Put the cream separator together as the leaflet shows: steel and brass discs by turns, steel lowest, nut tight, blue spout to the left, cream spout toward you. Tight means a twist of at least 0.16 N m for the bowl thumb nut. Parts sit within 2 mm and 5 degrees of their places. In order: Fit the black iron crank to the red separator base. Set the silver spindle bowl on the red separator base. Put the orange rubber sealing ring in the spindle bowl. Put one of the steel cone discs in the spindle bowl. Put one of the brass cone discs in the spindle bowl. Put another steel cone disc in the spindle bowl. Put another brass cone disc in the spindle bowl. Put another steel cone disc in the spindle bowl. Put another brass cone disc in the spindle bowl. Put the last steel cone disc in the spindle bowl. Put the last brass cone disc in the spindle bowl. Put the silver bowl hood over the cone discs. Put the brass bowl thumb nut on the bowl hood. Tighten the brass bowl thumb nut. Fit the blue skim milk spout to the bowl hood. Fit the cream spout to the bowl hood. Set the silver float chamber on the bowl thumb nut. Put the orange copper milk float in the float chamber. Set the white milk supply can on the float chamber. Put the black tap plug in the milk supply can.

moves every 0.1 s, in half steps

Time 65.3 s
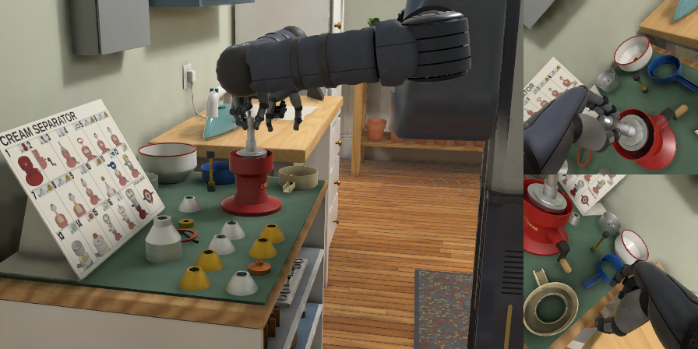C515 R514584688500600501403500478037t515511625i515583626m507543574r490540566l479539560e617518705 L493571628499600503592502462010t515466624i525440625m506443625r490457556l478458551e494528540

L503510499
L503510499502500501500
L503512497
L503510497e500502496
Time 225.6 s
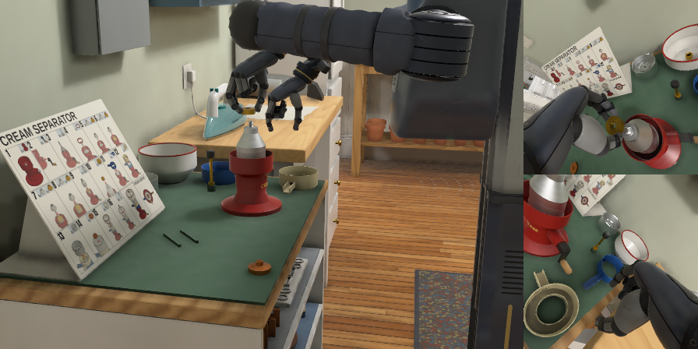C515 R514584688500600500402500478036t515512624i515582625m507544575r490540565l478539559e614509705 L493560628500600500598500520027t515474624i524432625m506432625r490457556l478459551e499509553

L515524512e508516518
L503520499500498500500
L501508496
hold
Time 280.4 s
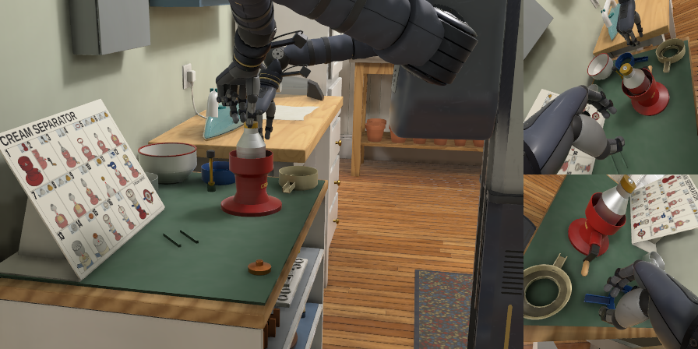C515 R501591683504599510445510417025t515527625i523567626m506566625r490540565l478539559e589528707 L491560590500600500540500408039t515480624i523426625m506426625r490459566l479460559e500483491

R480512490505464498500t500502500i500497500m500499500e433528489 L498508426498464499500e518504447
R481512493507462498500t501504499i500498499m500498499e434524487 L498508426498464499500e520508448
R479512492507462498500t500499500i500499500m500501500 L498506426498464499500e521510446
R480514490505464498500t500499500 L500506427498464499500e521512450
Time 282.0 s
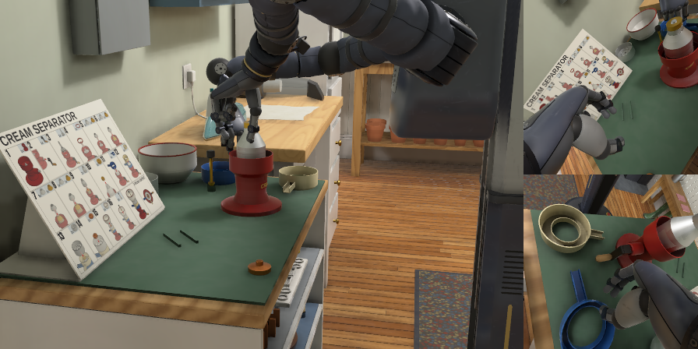C515 R481600676486596522549526417021t515529624i523564625m506565625r490540565l478539559e551539693 L489562560500600500579500439039t515481624i523426625m506426625r490459566l479460559e511487468

R489508496502478501500
R495506496502486501500
R501502498502494501500
hold
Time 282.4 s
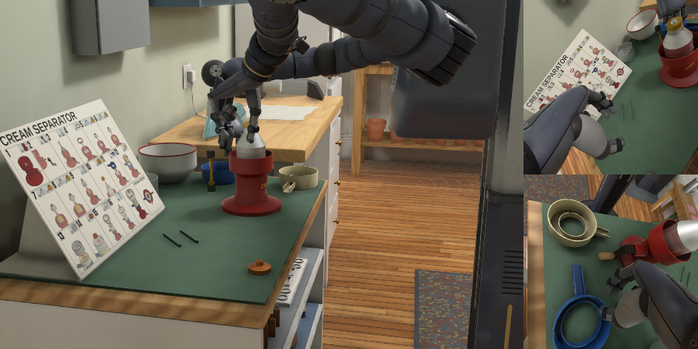C515 R479602675483596522559527424021t515529624i523564625m506565625r490540565l478539559e548539691 L489562560500600500579500439039t515481624i523426625m506426625r490459566l479460559e511487468

hold
R503502499500500500500
R503504499
R504514501
R503528503
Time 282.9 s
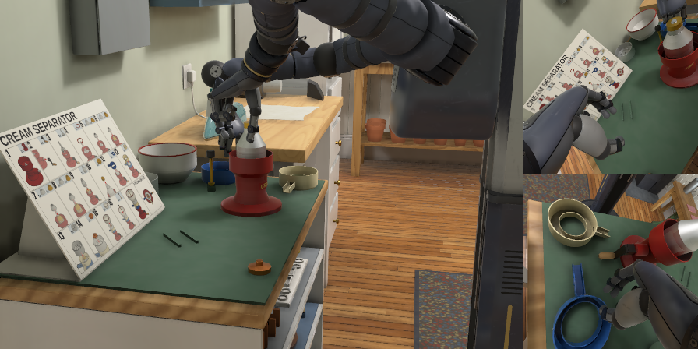C515 R479602675483596522559528424021t515529624i523564625m506565625r490540565l478539559e548540691 L489562560500600500579500439039t515481624i523426625m506426625r490459566l479460559e511487468

R503540503
R503546503e479512481
R504540500
R503528499
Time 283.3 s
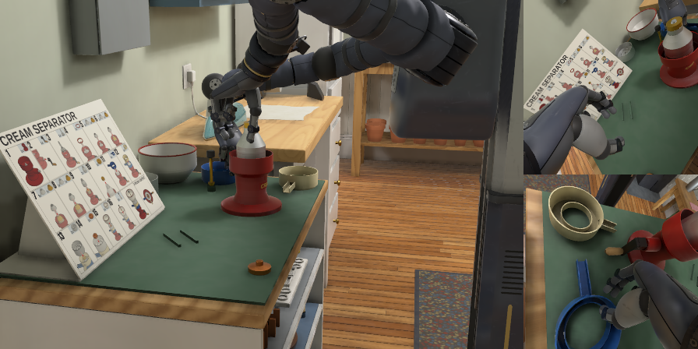C515 R479611676483596522559527424021t515529624i523564625m506565625r490540565l478539559e547542689 L489562560500600500579500439039t515481624i523426625m506426625r490459566l479460559e511487468

R504516500
hold
hold
Rt500504500i500497500m500497500
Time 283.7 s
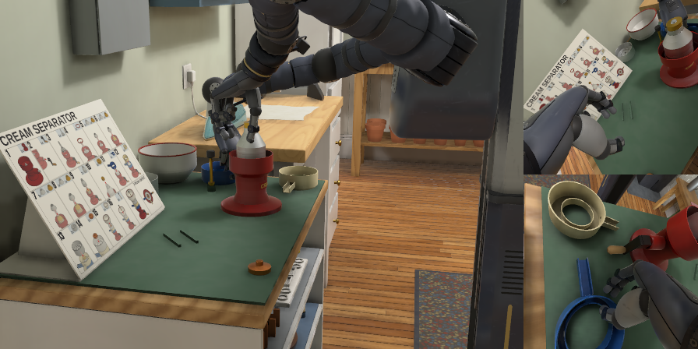C515 R479613676483596522559528424021t515529624i523564625m506565625r490540565l478539559e547543689 L489562560500600500579500439039t515481624i523426625m506426625r490459566l479460559e511487468

Ri500496500m500496500
Rt500504500
Rt500504500i500496500m500496500
Rt500504500i500496500m500496500
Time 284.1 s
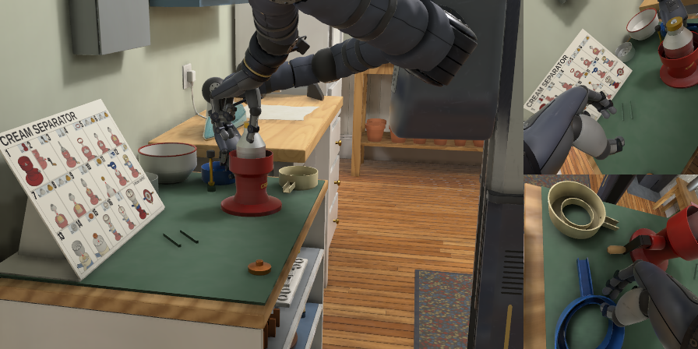C515 R479613676483596522559528424012t515533624i523560625m506561625r490540565l478539559e547543689 L489562560500600500579500439039t515481624i523426625m506426625r490459566l479460559e511487468

Rt500504500i500496500m500496500
Rt500504500i500496500m500496500
Rt500504500i500496500m500496500
Rt500504500i500496500m500496500
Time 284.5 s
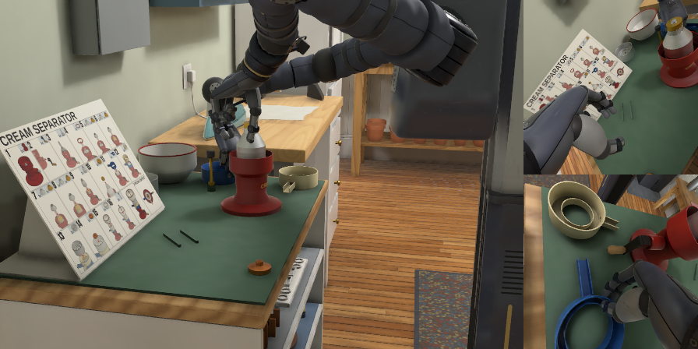C515 R479613676483596522559527424002t515538624i523555625m506556625r490540565l478539559e547543689 L489562560500600500579500439039t515481624i523426625m506426625r490459566l479460559e511487468

Rt500504500i500495500m500501500
Rt500503499i500499499m500499499
Rt501509497i499496498m500496498r500500498l501501499
Rt501515493i498493496m500492496r500500497l501501497
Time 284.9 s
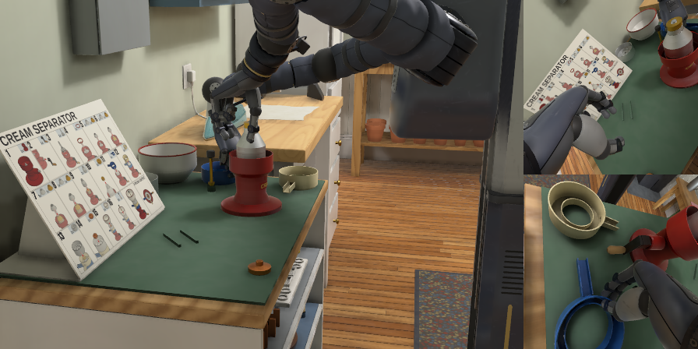C515 R479613676483596522559528424000t515539624i524554625m506556625r490540565l479539559e547543689 L489562560500600500579500439039t515481624i523426625m506426625r490459566l479460559e511487468

Rt502516493
Ri498491497m499492497r500500497
Ri498492497r500500497l500500498
Rl500500498
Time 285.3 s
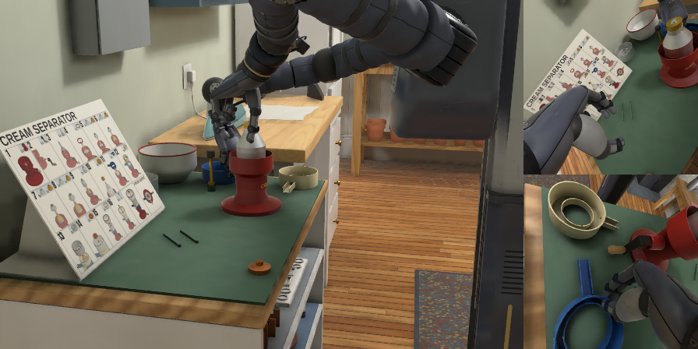C515 R479613676483596522559527424000t515540624i523553625m506554625r491540561l479540555e547543689 L489562560500600500579500439039t515481624i523426625m506426625r490459566l479460559e511487468

Rt502516494r500500497l500500498
Rl500501498
Rr499501497l500501498
hold
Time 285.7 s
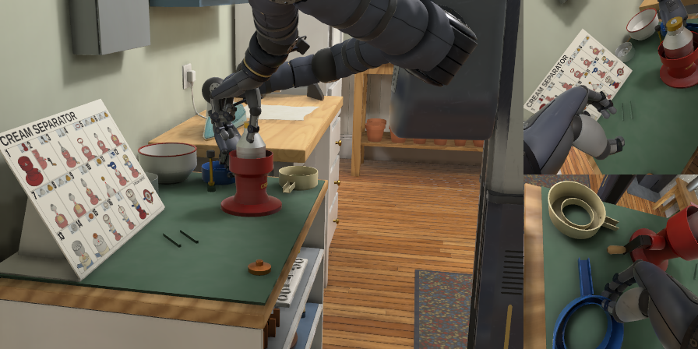C515 R479613676483596522559527424000t515540624i523553625m506554625r490540558l479541553e547543689 L489562560500600500579500439039t515481624i523426625m506426625r490459566l479460559e511487468

Rl500501498
hold
Rr500501499
R504498500
hold
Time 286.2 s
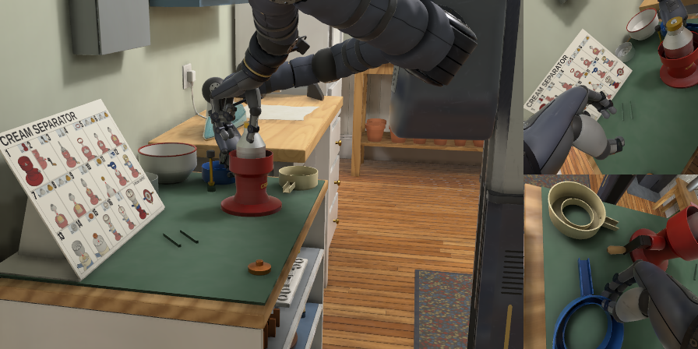C515 R479613676483596522559527424000t515540624i523553625m506554625r490541556l478542551e547543689 L489562560500600500579500439039t515481624i523426625m506426625r490459566l479460559e511487468

Rt501516494i499493497r500502499
hold
hold
R503488499
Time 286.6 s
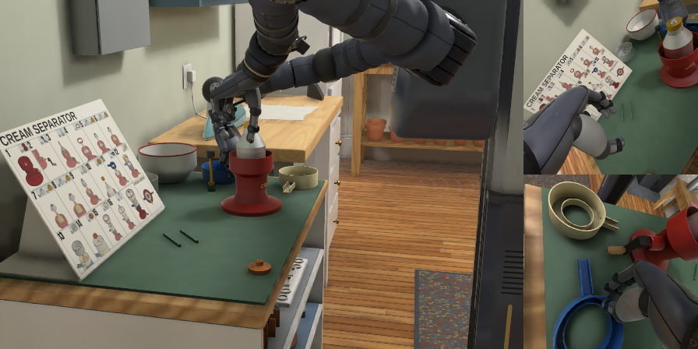C515 R479613676483596522559527424000t515540624i524553625m506554625r490543556l478542551e547543689 L489562560500600500579500439039t515481624i523426625m506426625r490459566l479460559e511487468

R503472499
R503454497
R505440491500504500500
R505422481500516500500
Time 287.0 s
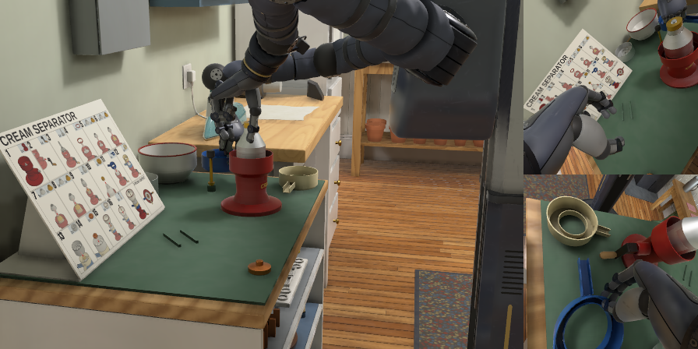C515 R479604675483596522558527423000t515540624i524553625m506554625r490543556l478542551e548540691 L489562560500600500579500439039t515481624i523426625m506426625r490459566l479460559e511487468

R503408469500524500500
R504404461500530500500
R506406457500534500500e490466503
R505414453500536500500e489468500
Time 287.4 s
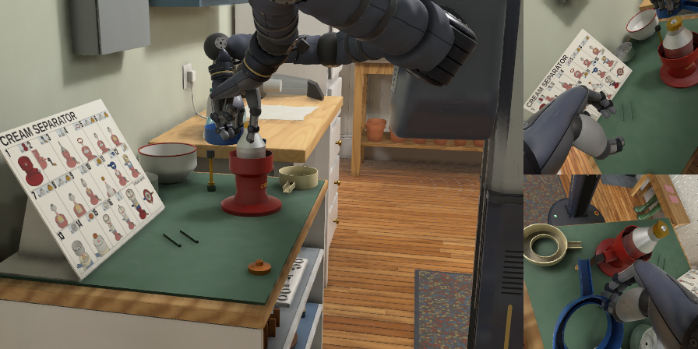C515 R480581667489596525537528411000t515540624i524553625m506554625r490543556l478542551e549533694 L489562560500600500579500439039t515481624i523426625m506426625r490459566l479460559e511487468

R505424453500538500500e486476497
R505434453500538500500e486488492
R505438453500538500500e484486492
R503440452500538500500
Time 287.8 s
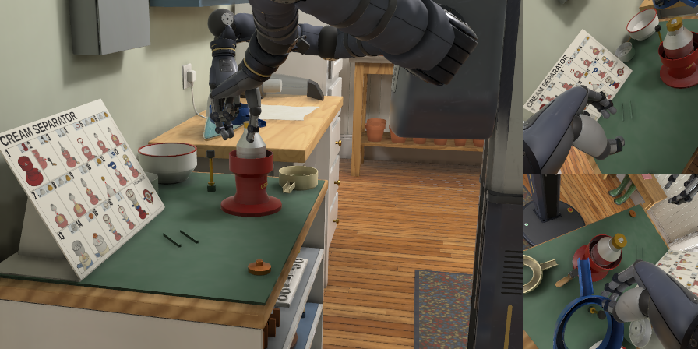C515 R480568658496596527514528405000t515540624i524553625m506554625r490543556l478542551e549528695 L489562560500600500579500439039t515481624i523426625m506426625r490459566l479460559e511486468

R503442454500538500500
R505450453500538500500
R505460453500538500500
R505470453500538500500
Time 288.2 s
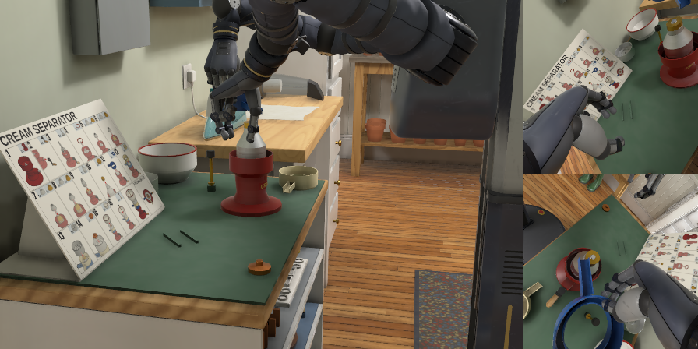C515 R481557646505596527484528405000t515540624i524553625m506554625r490543556l478542551e547525694 L489562560500600500579500439039t515481624i523426625m506426625r490459566l479460559e511487468

R505478455500538500500
R505484455500538500500
R505488455500538500500
R505494453500536500500
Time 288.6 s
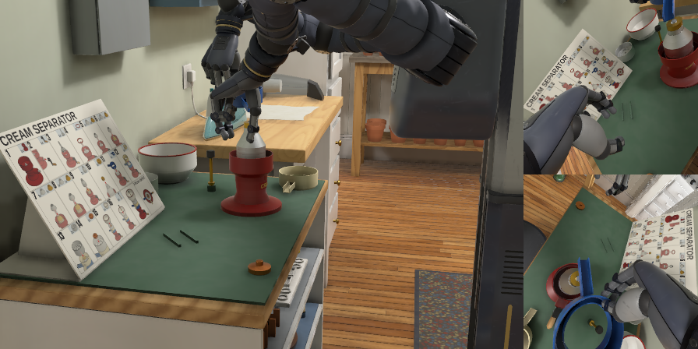C515 R481553636512596525458528414000t515540624i524553625m506554625r490543556l478542551e545524693 L489562560500600500579500439039t515481624i523426625m506426625r490459566l479460559e511487468

R505498453499536502500e480492486
R506498455500538500500
R506498455500538500500
R506506455500536500500
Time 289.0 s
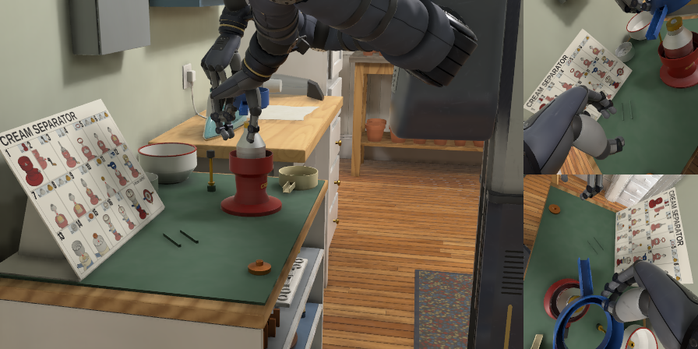C515 R482553626518596521436528428000t515540624i524553625m506554625r490543556l478542551e542522691 L489562560500600500579500439039t515481624i523426625m506426625r490459566l479460559e511487468

R506514457500534500500
R503532469500526500500
R503552480500516500500
R505564493500508500500
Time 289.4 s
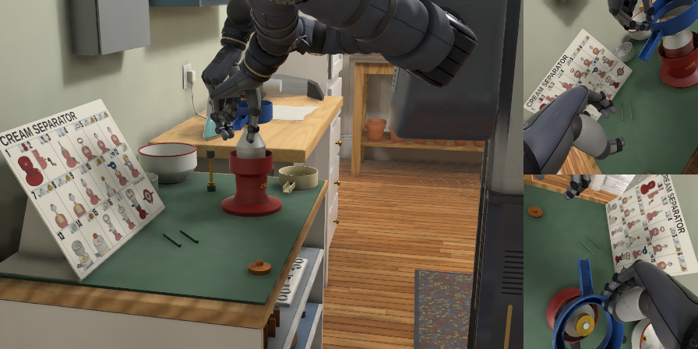C515 R483561620522596517425528440000t515540624i524553625m506554625r490543556l478542551e540525688 L489562560500600500579500439039t515481624i523426625m506426625r490459566l479460559e511487468

R504564500 L504502501
R504552501
R504536501
R503518499
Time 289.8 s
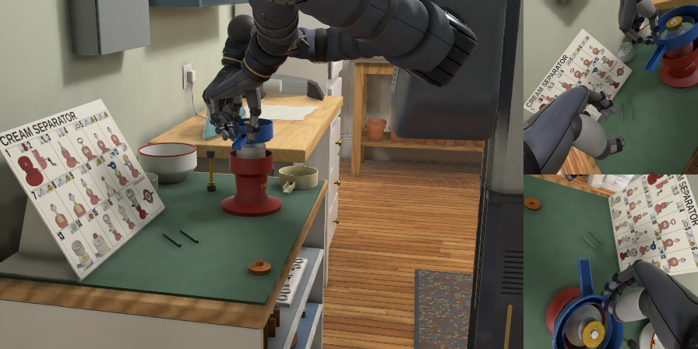C515 R483571620522596517425528440000t515540624i524553625m506554625r490543556l478542551e541530689 L489562560500600500579500439039t515481624i523426625m506426625r490459566l479460559e511487468

hold
hold
hold
R504502501499498502500
R506508502
